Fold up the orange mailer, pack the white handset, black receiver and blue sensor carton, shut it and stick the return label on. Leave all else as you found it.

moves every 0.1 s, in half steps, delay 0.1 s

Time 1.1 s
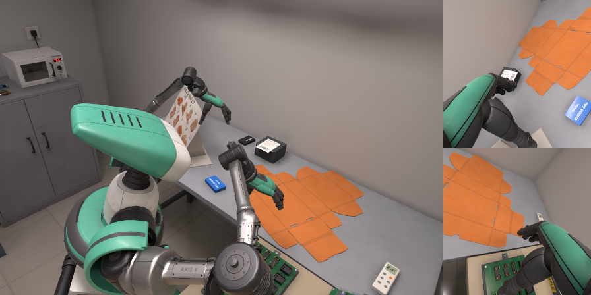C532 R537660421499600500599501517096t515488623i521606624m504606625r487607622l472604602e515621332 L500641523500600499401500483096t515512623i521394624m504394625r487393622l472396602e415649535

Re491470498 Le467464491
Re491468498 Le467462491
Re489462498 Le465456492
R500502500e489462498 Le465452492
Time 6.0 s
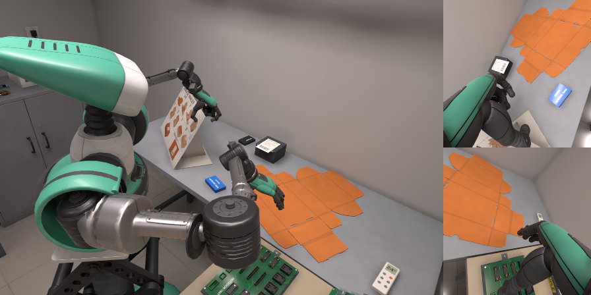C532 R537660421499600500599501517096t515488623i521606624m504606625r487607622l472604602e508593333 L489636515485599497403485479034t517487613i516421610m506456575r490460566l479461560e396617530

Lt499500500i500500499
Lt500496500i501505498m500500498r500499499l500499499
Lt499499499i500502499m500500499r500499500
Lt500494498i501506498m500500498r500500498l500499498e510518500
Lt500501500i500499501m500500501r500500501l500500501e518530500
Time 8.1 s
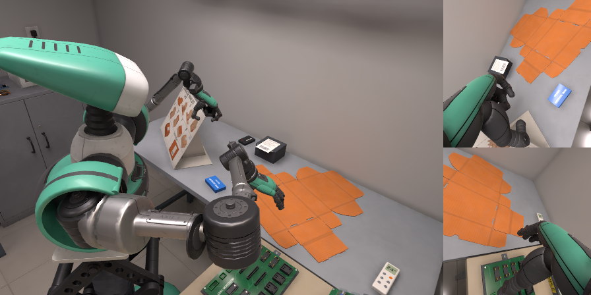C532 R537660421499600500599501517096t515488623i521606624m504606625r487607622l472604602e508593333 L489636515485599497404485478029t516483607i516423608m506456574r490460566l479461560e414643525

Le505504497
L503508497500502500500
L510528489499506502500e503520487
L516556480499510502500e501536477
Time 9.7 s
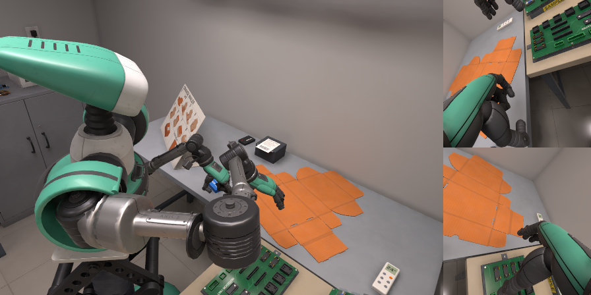C532 R537660421499600500599501517096t515488623i521606624m504606625r487607622l472604602e508592333 L505684453500600498406501535029t516483607i516423608m506456574r490460566l479461560e412678476

L509484432496512484500e493504444
L505488462498506490500e494502466
L503494485
hold
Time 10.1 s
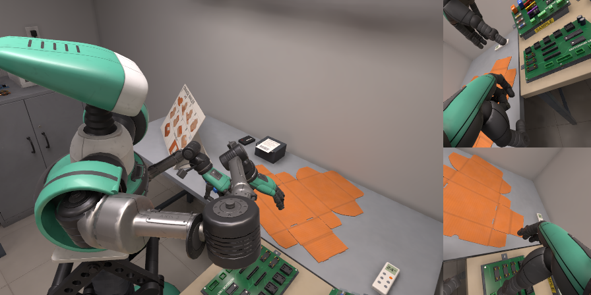C532 R537660421499600500599501517096t515488623i521606624m504606625r487607622l472604602e508592333 L506681441509599496410510542029t516483607i516423608m506456574r490460566l479461560e411679464

hold
hold
L498500500 B503500503
B509499512
B517498521
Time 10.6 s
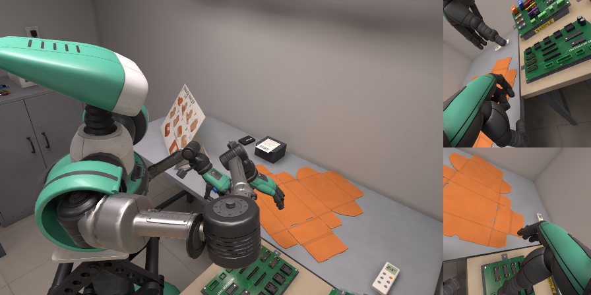C532 R537660422499600500598501518096t515488623i521606624m504606625r487607622l472604602e508592333 L506681441509599496409510541029t516483607i516423608m506456574r490460566l479461560e411679464

B519498524
B514499516
hold
R492494500500500498500 B501500501
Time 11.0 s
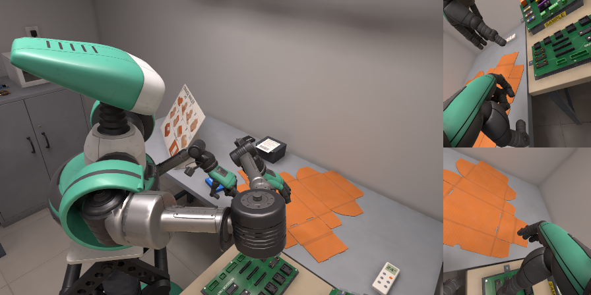C532 R544661429499600500597502523096t515488623i521606624m504606625r487607622l472604602e518592339 L512682446509600496407510536029t516483607i516423608m506456574r490460566l479461560e414679463

B501500502
B502500504
B504499505
B505499506
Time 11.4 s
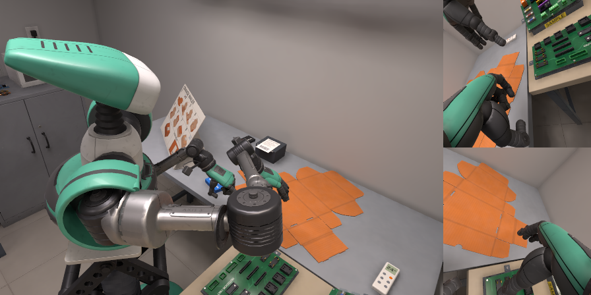C532 R542659429500600500597500523096t515488623i521606624m504606625r487607622l472604602e519592340 L510681447510599496407510536029t516483607i516423608m506456574r490460566l479461560e415679464

B507499507
B507500508
B507499509
B508499510
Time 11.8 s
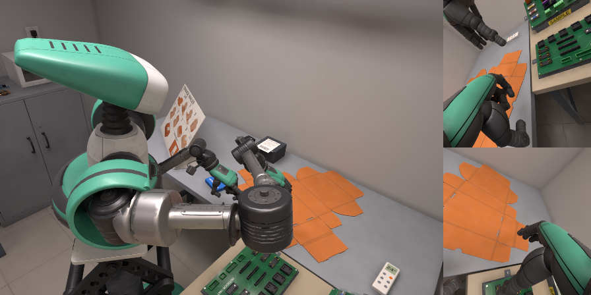C532 R545660432500600500597500525096t515488623i521606624m504606625r487607622l472604602e523592342 L513681449510599497406510534029t516483607i516423608m506456574r490460566l479461560e416679464

B509499511
B510499512
B510499513
B511499513
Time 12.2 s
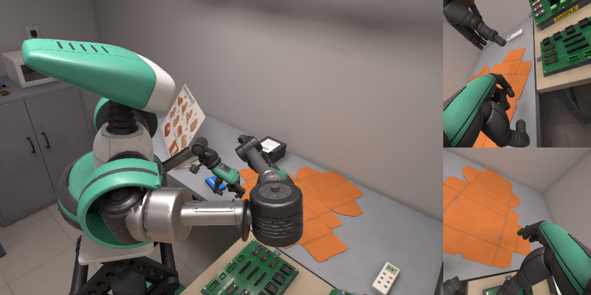C532 R548660436500600499596501528096t515488623i521606624m504606625r487607622l472604602e528592345 L515681452510599497405510531029t516483607i516423608m506456574r490460566l479461560e418679464

B511499514
B511499514
B511499515
B512499514
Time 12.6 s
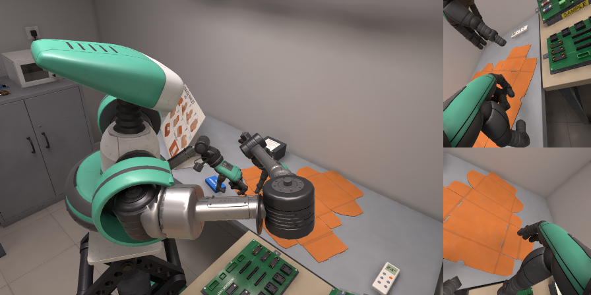C532 R551660441500600499595501532096t515488623i521606624m504606625r487607622l472604602e535592349 L518681456510599497404510527029t516483607i516423608m506456574r490460566l479461560e420679464

B512499514
B512499514
R500500500 B511499515
B511499514
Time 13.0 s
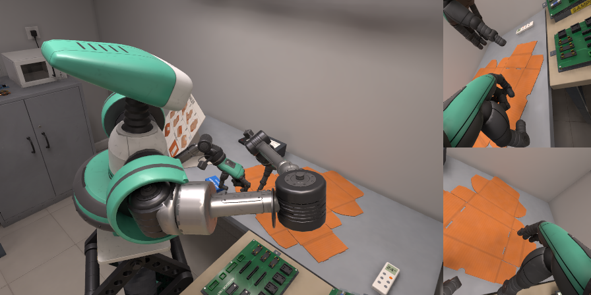C532 R554660447500600499593501536096t515488623i521606624m504606625r487607622l472604602e542592354 L520681460510599498403510523029t516483607i516423608m506456574r490460566l479461560e422679464

B511499513
B511499513
B510499513
B510499512
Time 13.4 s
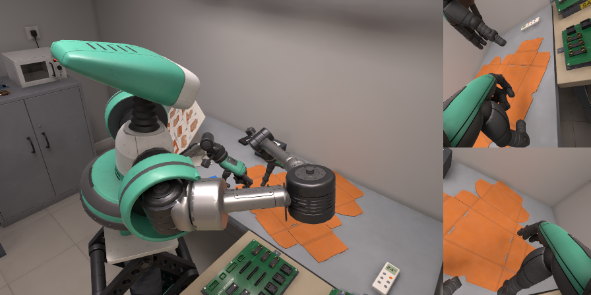C532 R557660452500600499592501539096t515488623i521606624m504606625r487607622l472604602e548592359 L523681464510599498402510520029t516483607i516423608m506456574r490460566l479461560e424679464

B509499511
B508499510
B507499509
B507499508
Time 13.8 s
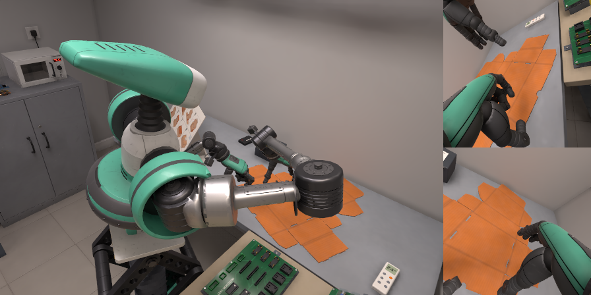C532 R559660456500600499591501542096t515488623i521606624m504606625r487607622l472604602e553592363 L524681467510599498402510517029t516483607i516423608m506456574r490460566l479461560e426679464

B506499507
B505500506
B503500505
B503500503
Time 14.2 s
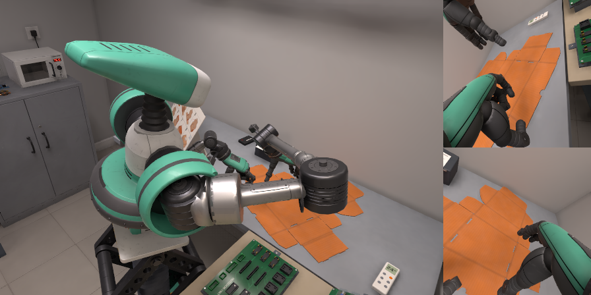C532 R560660459500600499590501544096t515488623i521606624m504606625r487607622l472604602e556592366 L526681469510599499402510515029t516483607i516423608m506456574r490460566l479461560e428679465

B502499502
hold
hold
hold
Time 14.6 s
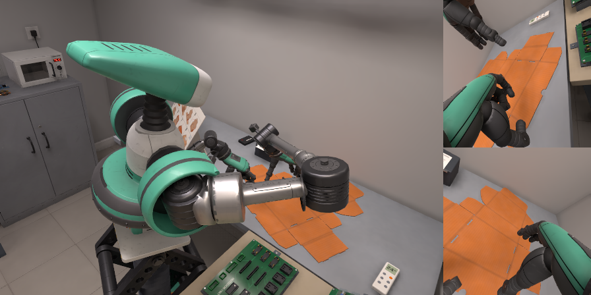C532 R561660460500600499590501544096t515488623i521606624m504606625r487607622l472604602e558592367 L526681469510599499402510514029t516483607i516423608m506456574r490460566l479461560e428679465

hold
hold
hold
hold
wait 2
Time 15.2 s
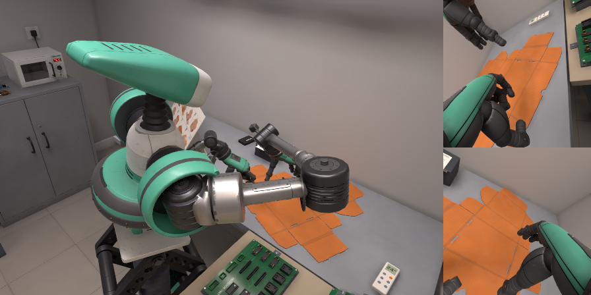C532 R561660459500600499590501544096t515488623i521606624m504606625r487607622l472604602e557592367 L526681469510599499402510514029t516483607i516423608m506456574r490460566l479461560e428679465

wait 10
R500500500 L500500500
R500512500e506526499 L500512500e495510530
R500530500e512556497 L500530500e489524560
R500550500e516580498 L500548500e489536575
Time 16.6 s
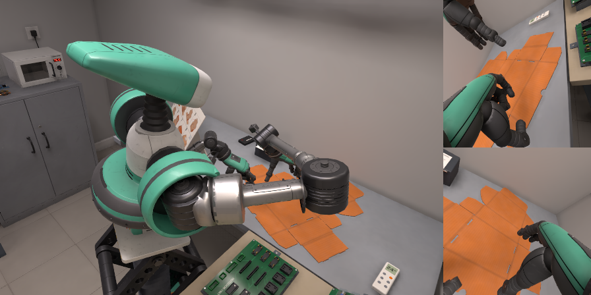C532 R561661459500600499590500544096t515488623i521606624m504606625r487607622l472604602e558593367 L526683469510599499402510514029t516483607i516423608m506456574r490460566l479461560e428680466

R502552501e516580498 L500550502e492540570
R500544500e514576499 L500542502e497538566
R500526498e512558499 L500528500e500524562
R498506499e506534499 L500508498e502504551
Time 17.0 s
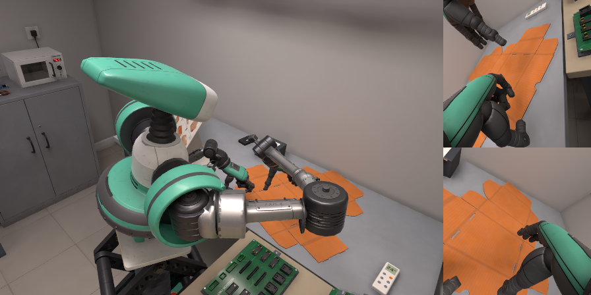C532 R561671460500600499590501544096t515488623i521606624m504606625r487607622l472604602e561609367 L526692470510600499402510514029t516483607i516423608m506456574r490460566l479461560e425687480

Le499492529
hold
hold
hold
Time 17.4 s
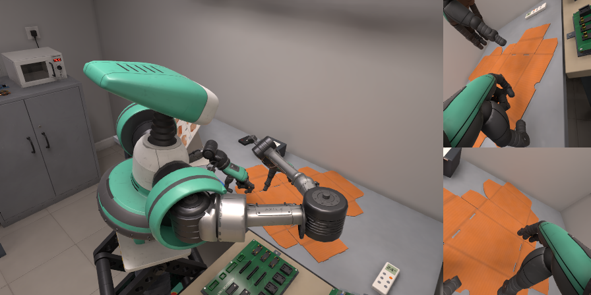C532 R560671459500600500590500544096t515488623i521606624m504606625r487607622l472604602e562613366 L526692469510599499402510514029t516483607i516423608m506456574r490460566l479461560e425688487

hold
Rm500497500 L500500500
Ri498500500m500480498r500487501l500497502
Ri496500500m501452483r500460494l502476507
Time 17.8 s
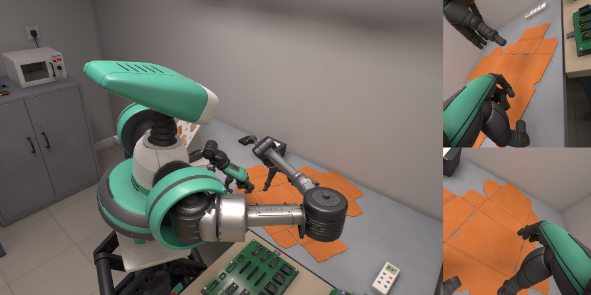C532 R561671459500600499590500544096t515488623i521606624m504605625r487607622l472604602e561613366 L526693469510599498402510514029t516483607i516423608m506456574r490460566l479461560e425688487

Ri495500500m502443459r502438468l506444494
Ri496500500m502459453r503447451l507438465
Rm501483466r502473452l505460454
Rr501495473l502489463
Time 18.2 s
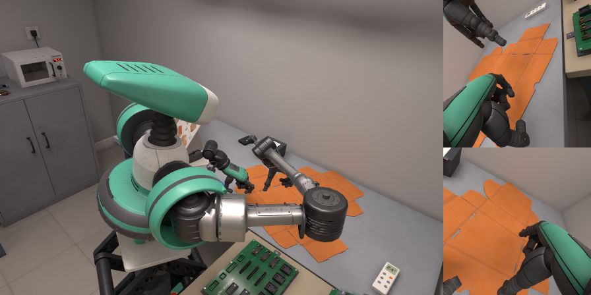C532 R561671459500600499590500544072t515488623i516605624m506545583r490541584l478541586e561613366 L526693469510599498402510514029t516483607i516423608m506456574r490460566l479461560e425688487

Rm500500496l500500487
Rr500501497l501500497
Rl500500498
R497500503503502503500l500501497
R491502504509506510500
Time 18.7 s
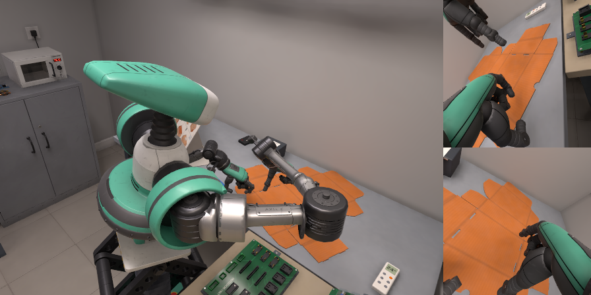C532 R561671459500600499590500544072t515488623i515605624m506544575r490540567l479538562e561613366 L526693469510599498402510514029t516483607i516423608m506456574r490460566l479461560e425688487

R483504506514510517500e500504490
R478504509518512525500e500502484
R470502513523516529500e500502484
R467500516527522537500e500508482
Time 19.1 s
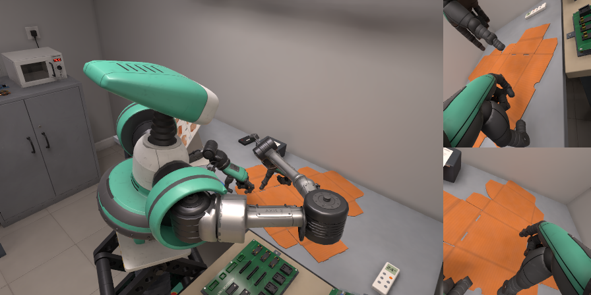C532 R557672461490599508592506539072t515488623i515605624m506544575r490541566l478539560e561614365 L526692469510599498402510514029t516483607i516423608m506456574r490460566l479461560e425687487

R461496517531526546500e498510476
R457490518535532553500e498510472
R453484519537538561500e497512470
R452472522539542569500e496514466
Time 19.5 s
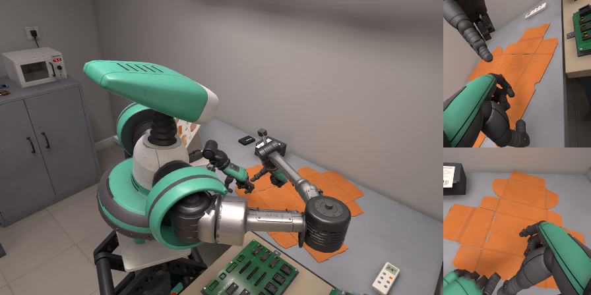C532 R549671466465588532593527526072t515488623i515605624m506544575r490541566l478539560e561616360 L526693469510599498402510514029t516483607i516423608m506456574r490460566l479461560e425687487

R454460523539546577500e495514460
R456452523539552587500e493516461
R460442524536558602500e493518461
R469436526531560616500e492526467
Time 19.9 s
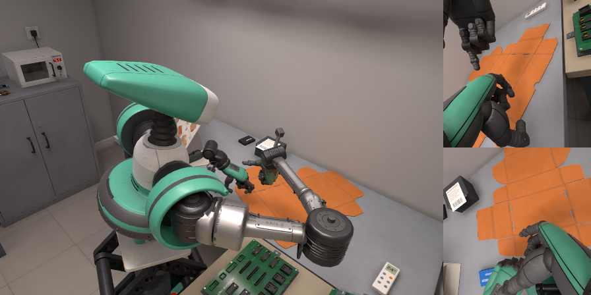C532 R538662471444550566573567511072t515488623i515605624m506544575r490541566l478539560e560619353 L526693469510599498402510514029t516483607i516423608m506456574r490460566l479461560e425687487

R481442531522552622500e495534479
R493454539515542616500e498540500
R502472545509532607500e500548516
R509480549507524601500e499556529
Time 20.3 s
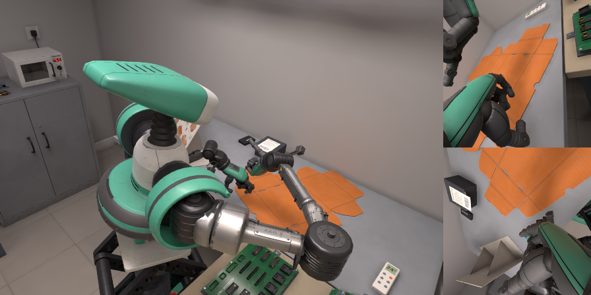C532 R534649478456496590506599508072t515488623i515605624m506544575r490541566l478539560e559624349 L526693469510599498402510514029t516483607i516423608m506456574r490460566l479461560e425688487

R520486551507524599500e497556530
R535490551506526597500e493560532
R549496550505528600500e489562531
R564502547505532600500e486564530
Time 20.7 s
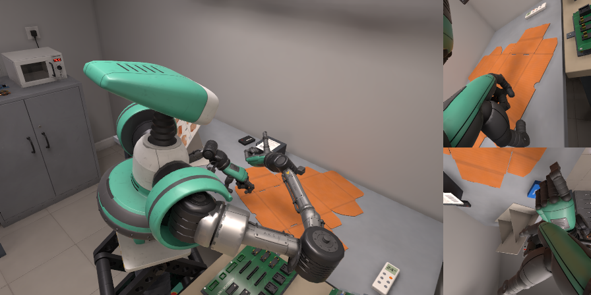C532 R540645489486472595444581516072t515488623i515605624m506544575r490541566l478539560e559635355 L526693469510599498402510514029t516483607i516423608m506456574r490460566l479461560e425688487

R580508543507538599500e484562528
R601512538508546595500e479560525
R624516529507554591500e477556524
R639530515502562586500e476554520
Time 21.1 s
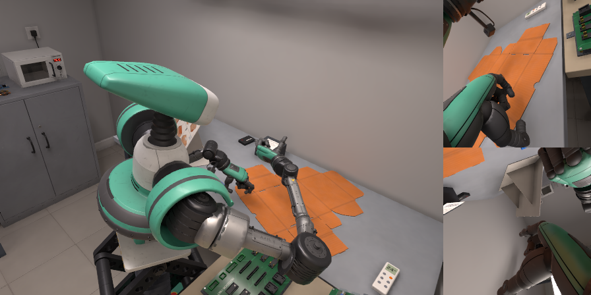C532 R557646498531474592412528538072t515488623i515605624m506544575r490541566l478539560e556646361 L526693469510599498402510514029t516483607i516423608m506456574r490460566l479461560e425688487

R643552497495568583500e475552518
R631576482486566581500e475548516
R608598469478558581500e473544515
R574612458471548579500e474540512
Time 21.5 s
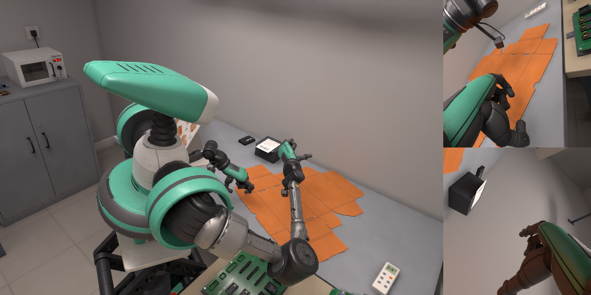C532 R586657498573508568434483573072t515488623i515605624m506544575r490541566l478539560e552656365 L526693469510599498402510514029t516483607i516423608m506456574r490460566l479461560e425688487

R544608453467538571500e476534510
R520594452467528561500e481528508
R505572452468520549500e485520506
R495552454470512540500e491514504
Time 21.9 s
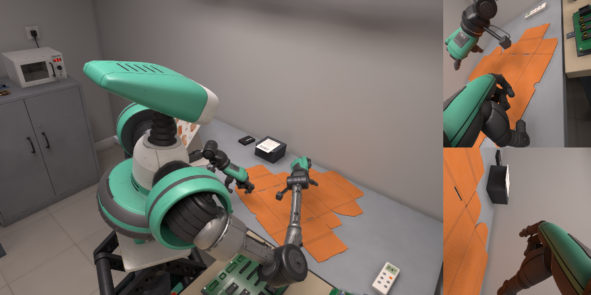C532 R597680488572557540468477592072t515488623i515605624m506544575r490541566l478539560e547662367 L526693469510599498402510514029t516483607i516423608m506456574r490460566l479461560e425687487

R490534457472508531500e495508503 L500498500
R488524460473504527500e497504503
R487516462476502522500e499502502
R486512466480500519500e498502500
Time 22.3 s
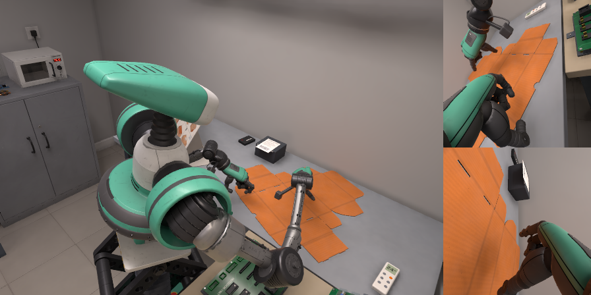C532 R595689478558578522478489597072t515488623i515605624m506544575r490541566l478539560e546665367 L526693469510599498402510514029t516483607i516423608m506456574r490460566l479461560e425688487

R485510471483498516500e498502500
R489504478487498513500e498500500
R490502484490498511500
R493502489
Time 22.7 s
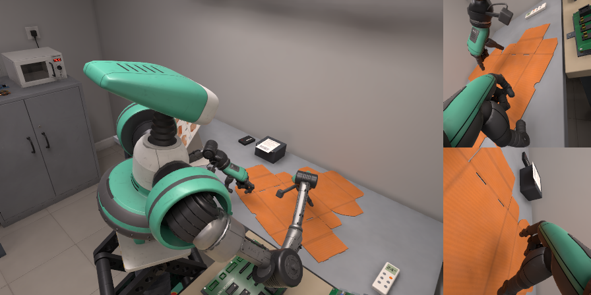C532 R592692472548587513478498598072t515488623i515605624m506544575r490541566l478539560e545665367 L526692469510599498402510514029t516483607i516423608m506456574r490460566l479461560e425687487

R497500495497500503500
hold
R500498500
hold
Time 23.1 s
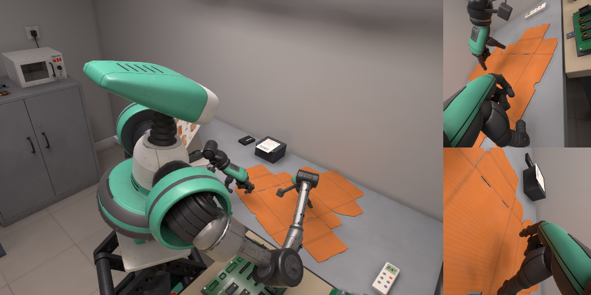C532 R591692470546588510478500598072t515488623i515605624m506544575r490541566l478539560e545665367 L526693469510599498402510514029t516483607i516423608m506456574r490460566l479461560e425687487

hold
L503502497
L520510489498496500500
L548524470498492500500
L574534446498490500500
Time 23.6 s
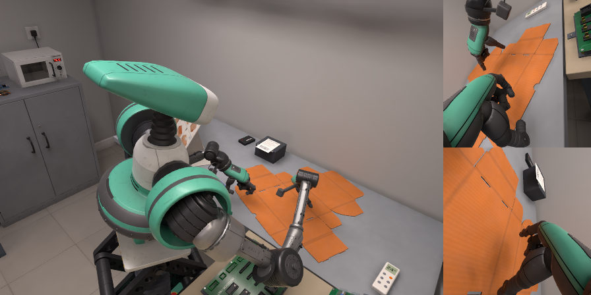C532 R591692470546588510478500598072t515488623i515605624m506544575r490541566l478539560e546665367 L528694468510599498401510513029t516483607i516423608m506456574r490460566l479461560e426688486

L579532432500492500500e575516468
L562520442501496498500e560508478
L533508468503498497500
hold
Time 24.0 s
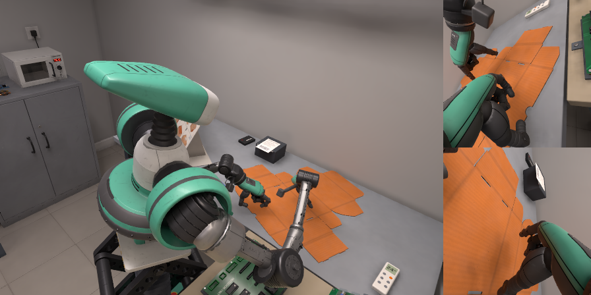C532 R591692470546588510478500598072t515488623i515605624m506544575r490541566l478539560e546665367 L542700457510600499401510508029t516483607i516423608m506456574r490460566l479461560e440691481

L500500498
hold
hold
R500526498
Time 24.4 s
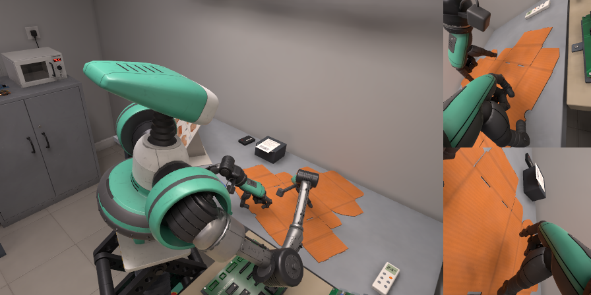C532 R591692470546588510478500598072t515488623i515605624m506544575r490541566l478539560e546665367 L542700456510599499401510508029t516483607i516423608m506456574r490460566l479461560e441691480

R499550496
R499568496
R501562498
R500550498
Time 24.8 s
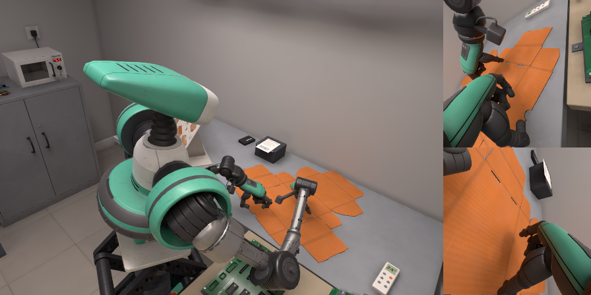C532 R591702470546588510478500598072t515488623i515605624m506544575r490541566l478539560e544667367 L542700456511599499401511508029t516483607i516423608m506456574r490460566l479461560e441691480

R498534499
R498524500
R501530496
R508530480498498500500t503502501i502501500
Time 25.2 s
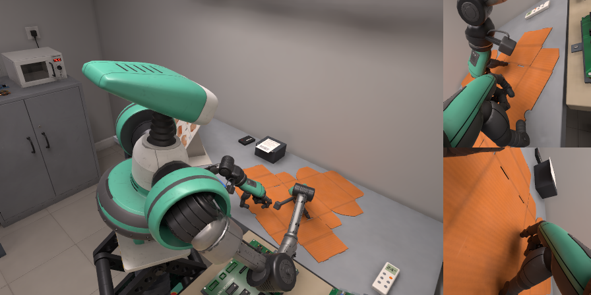C532 R591706470546588511478499598073t512486622i513605624m506544575r490541566l478539560e542669366 L542700456511599499401511508029t516483607i516423608m506456574r490460566l479461560e441691480

R512528462498496500500t505502501
R515526451497494503500t507501501i504499501
R515524451t510500501i505497502
R513524460499496504500t513498501i506495503
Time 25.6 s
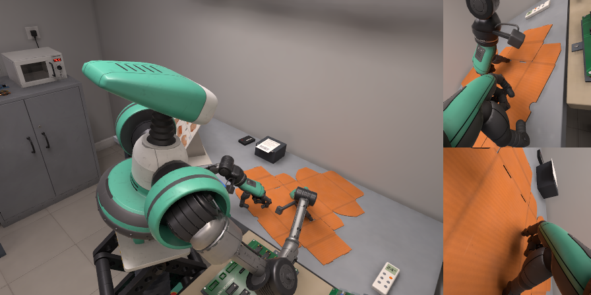C532 R592707465547588512475500597072t507490623i512610622m506544575r490541566l478539560e542669362 L542700457511599499401511508029t516483607i516423608m506456574r490460566l479461560e440691480

R509524469t514498500i506494503
Rt516497500i506493503
Rt517496500i505492504
R502526489t516497500i504491504
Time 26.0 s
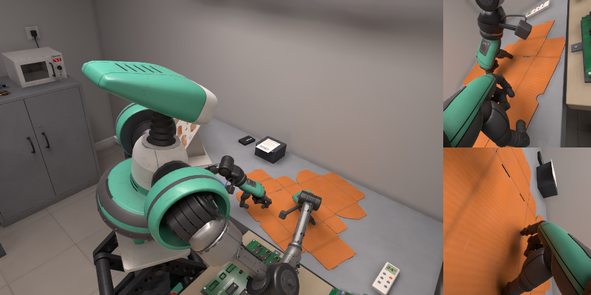C532 R593706461547587514474499597072t510489623i515609622m506544575r490541566l478539560e542668358 L542700456511599499401511508029t516483607i516423608m506456574r490460566l479461560e441691480

R502526489497500503500t517497500
Rt518497500i504491504
Rt518497499i504491503
Rt518498499
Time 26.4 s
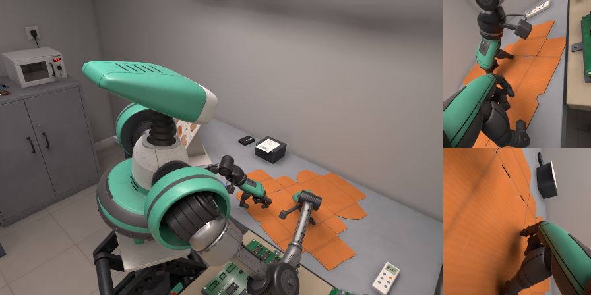C532 R593706461547587514473499596072t511488623i515608623m506544575r490541566l478539560e542668358 L542700456511599499401511508029t516483607i516423608m506456574r490460566l479461560e441691480

Rt518498499i504490503 L506500499
Rt519498499i504489504
Rt520498499
Ri504489504 L502500500
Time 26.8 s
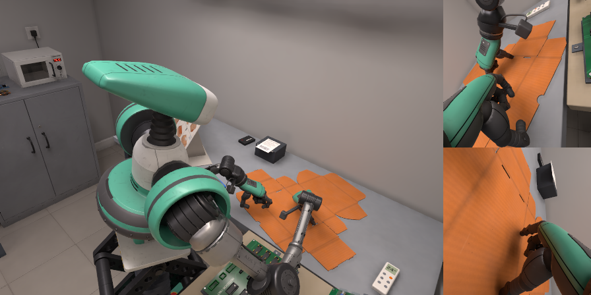C532 R593706461547587514473499596073t513488623i516608623m506544575r490541566l478539560e542668358 L542700456511599499401511508029t516483607i516423608m506456574r490460566l479461560e441691480

Ri503489504
Ri503488504
R502530489t518499499 L500518502
R502530491t517499499 L494548508
R501530494t516500500 L492562510
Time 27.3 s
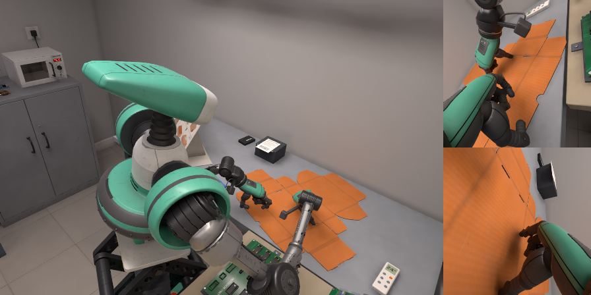C532 R593706461547587514472499596073t514487622i516606624m506544575r490541566l478539560e542668358 L542702456511599499401511508029t516483607i516423608m506456574r490460566l479461560e440691480

R501530496t514500500 L496548507
Rt513501500 L503528503
L504522501
Rt512503501i502491503 L504520501
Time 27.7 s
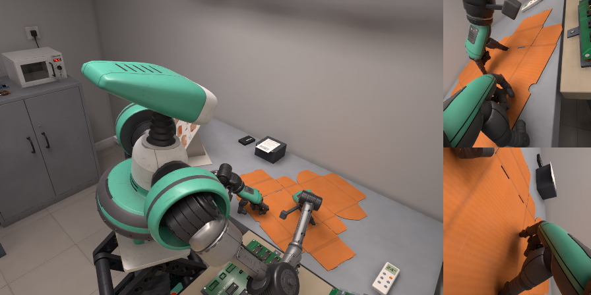C532 R593706461547587515472498596073t514486622i516604624m506544575r490541566l478539560e542668358 L541709457511599499401511508029t516483607i516423608m506456574r490460566l479461560e435691481

Rt509503501
Rt507504502i502492503 Lt501500500
Rt507504502
Rt507505502
